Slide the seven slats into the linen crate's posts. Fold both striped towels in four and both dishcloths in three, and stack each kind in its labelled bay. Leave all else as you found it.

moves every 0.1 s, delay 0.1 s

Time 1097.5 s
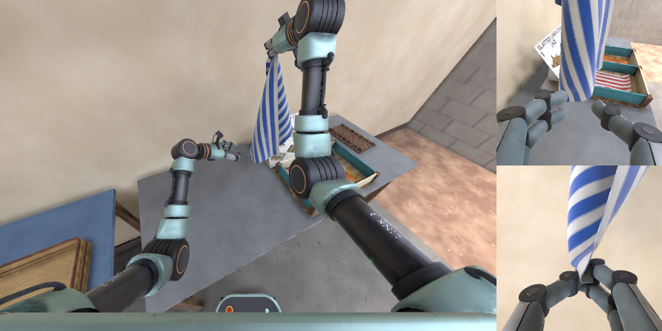C548 R520535408476537590421546460000t500503641i512503647m488495643e539577308 L487625382568550553561500421029t500524645i512477646m488477647e447622276 E500548

R500499498i500475485
R500499498501500500500
hold
hold
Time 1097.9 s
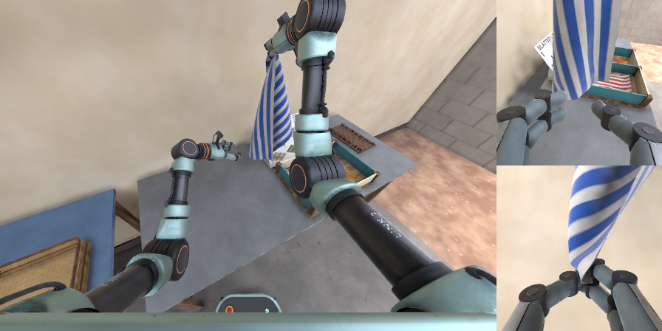C548 R520535408476537590423549459000t500503641i512503647m488495643e539576308 L487625382568550553561500421029t500524645i512477646m488477647e447622276 E500548

hold
hold
hold
R500500498 L500500499
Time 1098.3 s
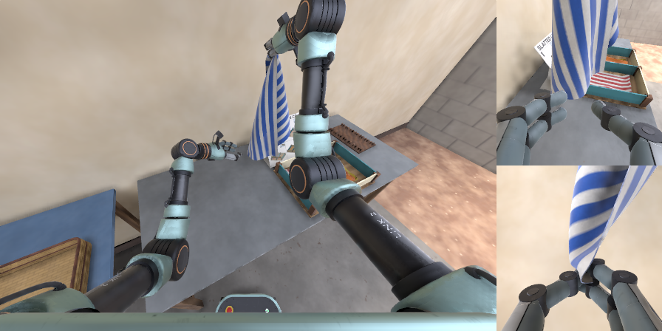C548 R520535408476537590423549459000t500503641i512503647m488495643e539577308 L487625382568550553561500421029t500524645i512477646m488477647e447622276 E500548

R500502498e500503500 L500503499e500503500
R500507498e500507500 L500507499e500508500
R500512499e500512501 L500512499e500514500
R500517499e500517501 L500517499e500518500
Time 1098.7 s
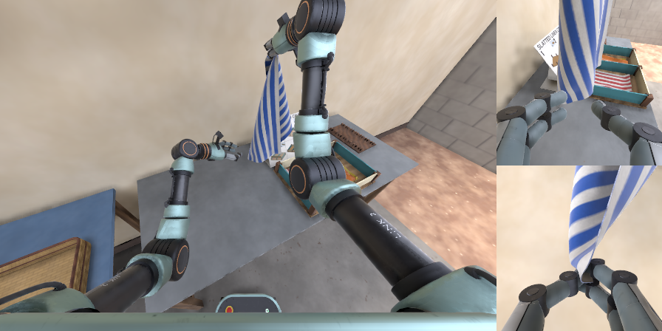C548 R520535408476537590423549459000t500503641i512503647m488495643e539577308 L487626382568550553561500421029t500524645i512477646m488477647e447622276 E500548

R500521499e500521500 L500521499e500521500
R501525498e500525499 L500525499e500523499
R500525498e500525499 L500525499e500522499
R500522498e500522500 L500523498e500521499
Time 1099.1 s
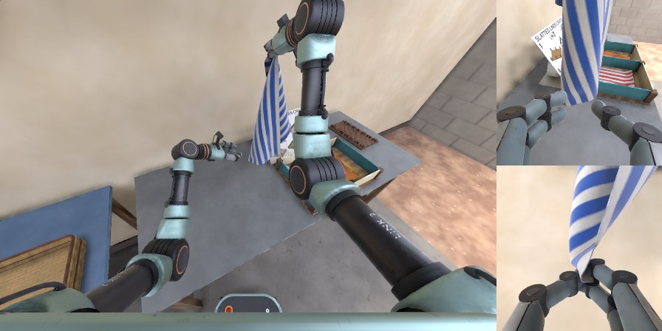C548 R520536408476537590423549459000t500503641i512503647m488495643e539577308 L487626382568550553561500421029t500524645i512477646m488477647e447622276 E500548

R500520499e500520500 L500521498e500521500
R500520499e500520500 L500520499e500521500
R501521499e500521500 L500520499e500521500
R501520498e500520500 L500520499e500521500
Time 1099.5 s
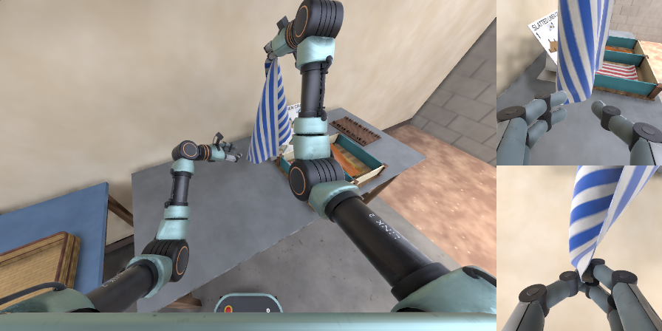C548 R520537409476537590423549459000t500503641i512503647m488495643e539578308 L487627382568550553561500421029t500524645i512477646m488477647e447622275 E500548

R500520498e500521500 L500521499e500521500
R500518498e500519500 L500519499e500520500
R500519498e500519500 L500519499e500520500
R500518499e500519501 L500518499e500520500
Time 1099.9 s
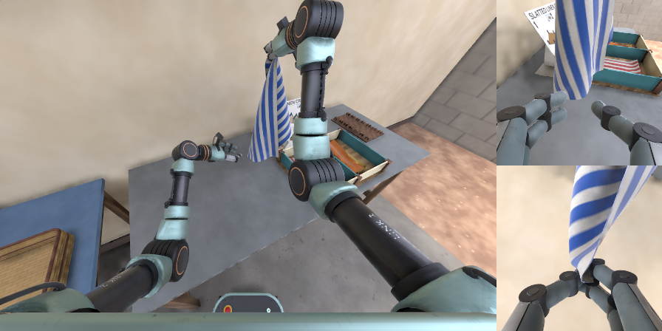C548 R520537408476537590423549459000t500503641i512503647m488495643e539578308 L487627382568550553561500421029t500524645i512477646m488477647e446622275 E500548

R500520499e500520500 L500520499e500521500
R500520499e500521500 L500520499e500521500
R500521498e500521500 L500521498e500521500
R500519498e500519501 L500519499e501521500
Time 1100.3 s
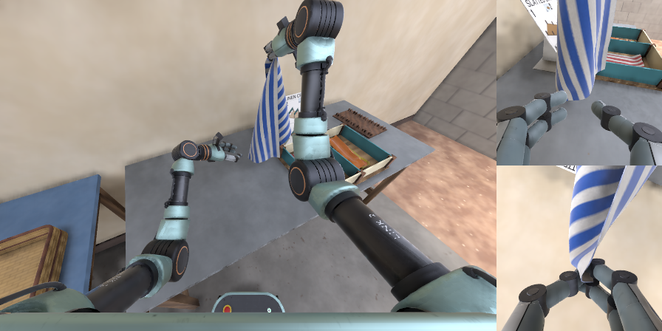C548 R520537408476537590423549459000t500503641i512503647m488495643e539578308 L487627382568550553561500421029t500524645i512477646m488477647e446622275 E500548

R500520498e500520500 L500520499e501521500
R500519499e500519501 L501519499e501521501
R500521499e500521500 L501521499e501522500
R501520499e500520500 L500520499e500521500
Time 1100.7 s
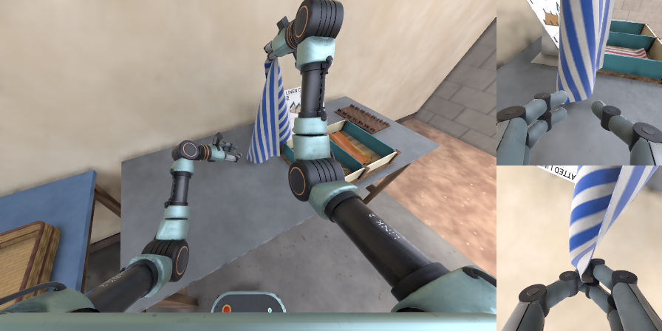C548 R520537408476537590423549459000t500503641i512503647m488495643e539578308 L487627382568550553561500421029t500524645i512477646m488477647e447622275 E500548

R501520498e500520500 L500519499e500520500
R500518498e500519501 L500519499e500520500
R500516498e500517501 L500516499e500520501
R500511499e501512502 L500511499e500517502
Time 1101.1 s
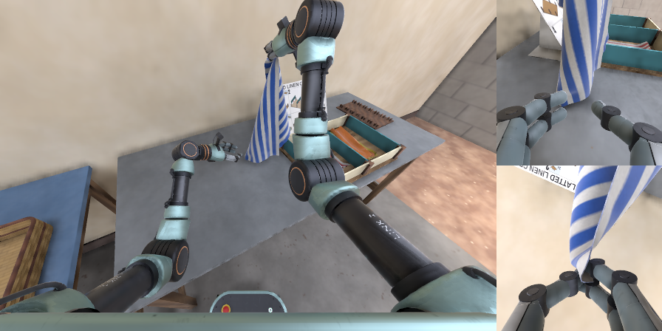C548 R520537408476537590423549459000t500503641i512503647m488495643e539578308 L487627382568550553561500421029t500524645i512477646m488477647e447622275 E500548

R500506499 L500506499e500511501
hold
hold
hold
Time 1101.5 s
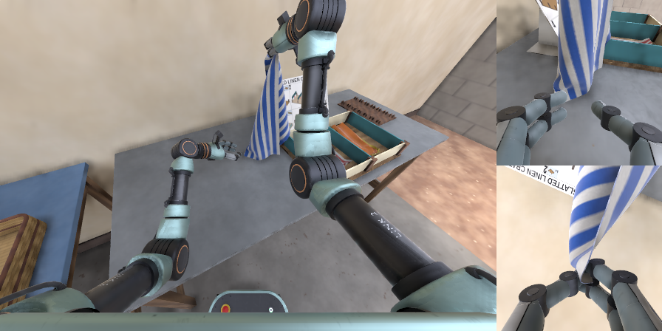C548 R520534408476537590423549459000t500503641i512503647m488495643e539576309 L487625382568550553561500421029t500524645i512477646m488477647e447622276 E500548

hold
hold
hold
hold
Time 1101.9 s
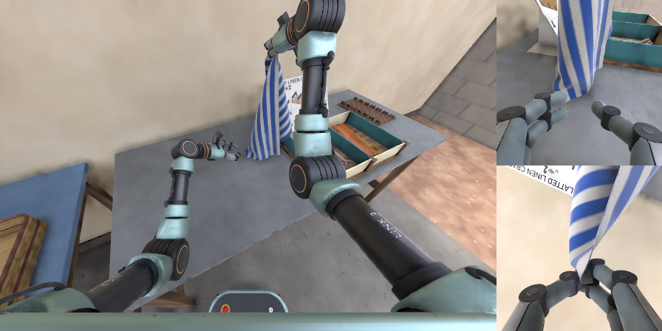C548 R520535408476537590423549459000t500503641i512503647m488495643e539576309 L487625382568550553561500421029t500524645i512477646m488477647e447622276 E500548

hold
hold
hold
hold
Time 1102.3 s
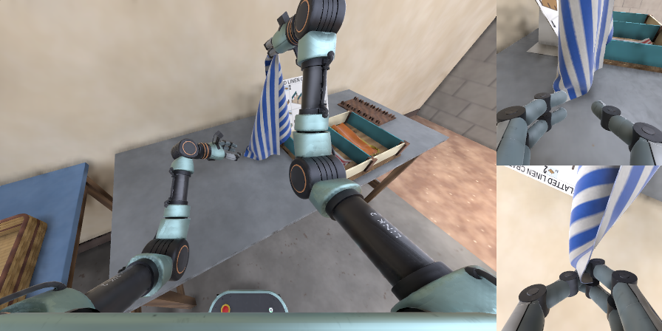C548 R520535408476537590423549459000t500503641i512503647m488495643e539576309 L487625382568550553561500421029t500524645i512477646m488477647e447622276 E500548

hold
hold
hold
hold
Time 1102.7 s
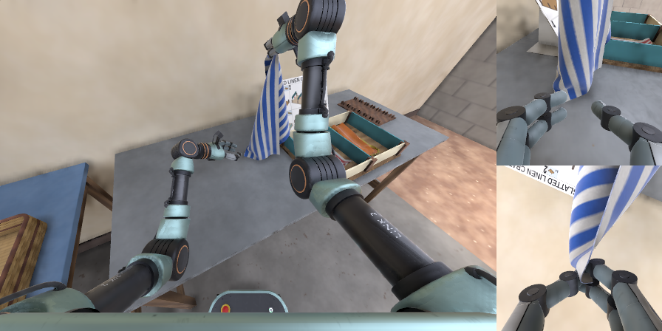C548 R520535408476537590423549459000t500503641i512503647m488495643e539576309 L487625382568550553561500421029t500524645i512477646m488477647e447622276 E500548

hold
hold
hold
hold
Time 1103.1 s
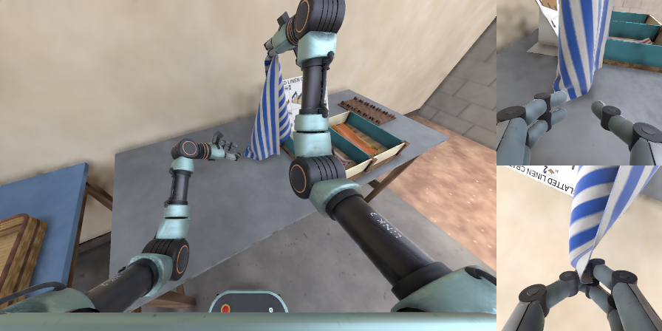C548 R520535408476537590423549459000t500503641i512503647m488495643e539576309 L487625382568550553561500421029t500524645i512477646m488477647e447622276 E500548

hold
hold
hold
hold
hold
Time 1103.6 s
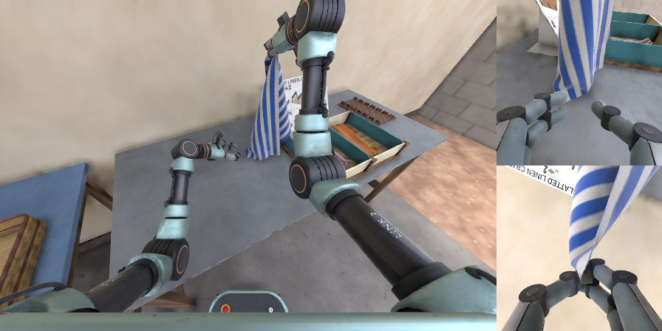C548 R520535408476537590423549459000t500503641i512503647m488495643e539576309 L487625382568550553561500421029t500524645i512477646m488477647e447622276 E500548

hold
hold
hold
hold
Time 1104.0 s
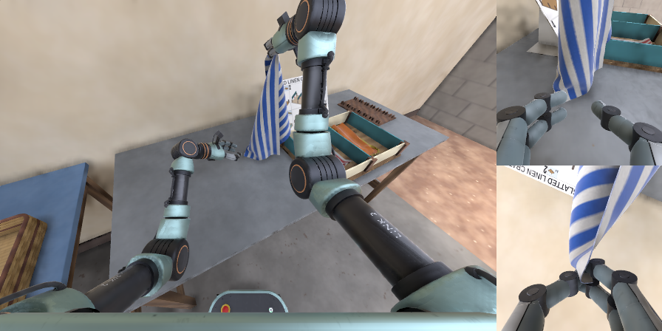C548 R520535408476537590423549459000t500503641i512503647m488495643e539576309 L487625382568550553561500421029t500524645i512477646m488477647e447622276 E500548

hold
hold
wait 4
B498500504
B492498517
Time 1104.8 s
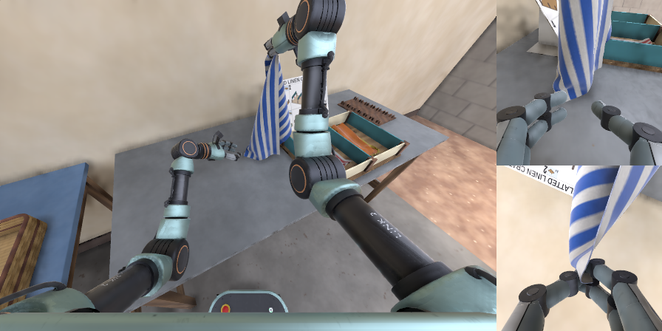C548 R520535408476537590423549459000t500503641i512503647m488495643e539576309 L487625382568550553561500421029t500524645i512477646m488477647e447622276 E500548

B484496535
B477494552
R499497495 B473493561
B471492564
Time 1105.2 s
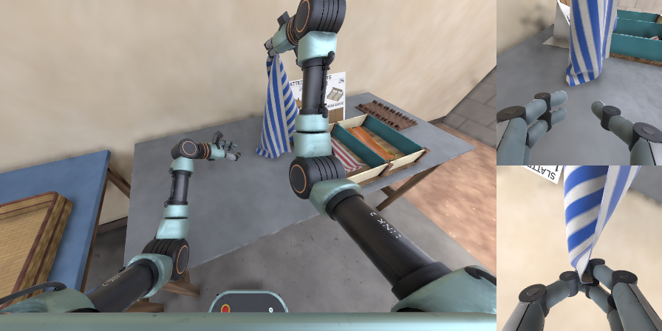C548 R520535408476537590423549459000t500503641i512503647m488495643e541576309 L487625382568550553561500421029t500524645i512477646m488477647e448622278 E500548

B473493558
B478494549
B486496532
B494498516
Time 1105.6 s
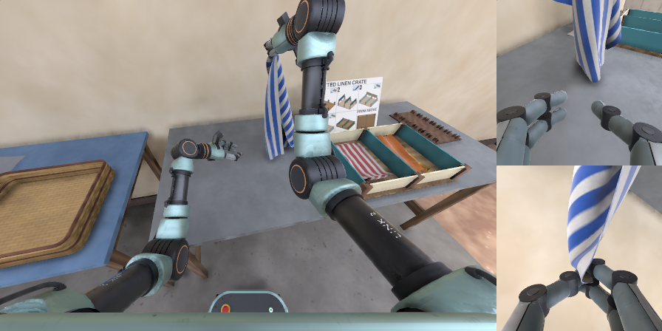C548 R520534409476537590423549459000t500503641i512503647m488495643e540577310 L487625383568550553561500421029t500524645i512477646m488477647e447622278 E500548

hold
hold
hold
hold
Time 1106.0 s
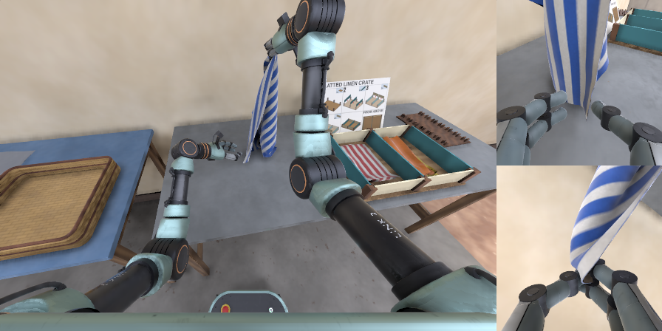C548 R520535409476537590423549459000t500503641i512503647m488495643e539576308 L487626382568550553561500421029t500524645i512477646m488477647e447622276 E500548

hold
hold
hold
hold
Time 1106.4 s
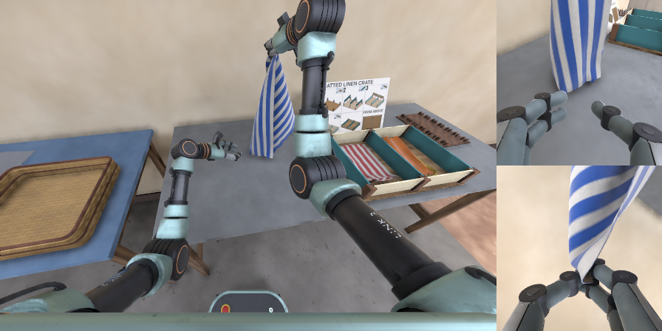C548 R520535408476537590423549459000t500503641i512503647m488495643e539576309 L487625382568550553561500421029t500524645i512477646m488477647e447622276 E500548

hold
hold
R504501500
R509503501500501500500
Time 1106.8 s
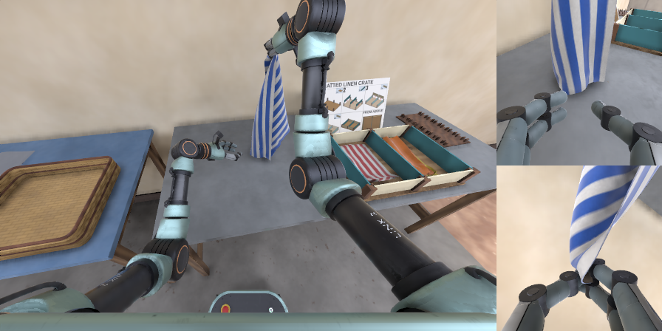C548 R520535408476537590423549459000t500503641i512503647m488495643e539576309 L487625382568550553561500421029t500524645i512477646m488477647e447622276 E500548

R515507503499502499500
R519510505498502499500
R524513506498502499500
R528516506498503500500
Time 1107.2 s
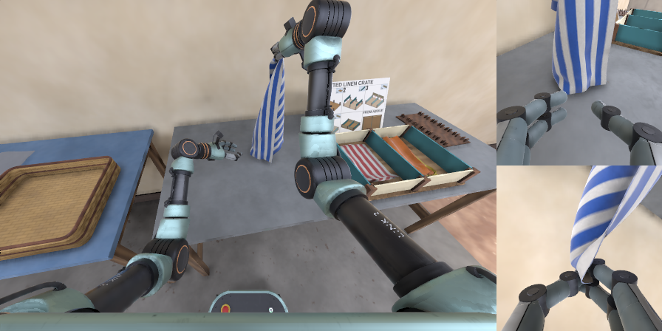C548 R527538411478539590422549460000t500503641i512503647m488495643e543578309 L487625382568550553561500421029t500524645i512477646m488477647e447622276 E500548

R530519505498503499500
R528519503498502499500
R527521502498503499500
R526521501498503500500
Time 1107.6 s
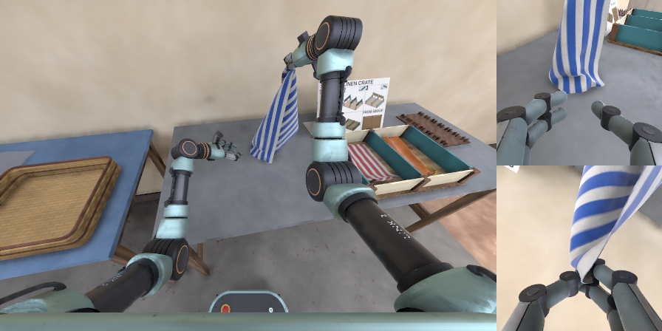C548 R539547413482542589421548462000t500503641i512503647m488495643e551582309 L487625382568550553561500421029t500524645i512477646m488477647e447622276 E500548

R526522500497503499500
R527522500497502499500
R526521500498502500500
R528521499498503500500
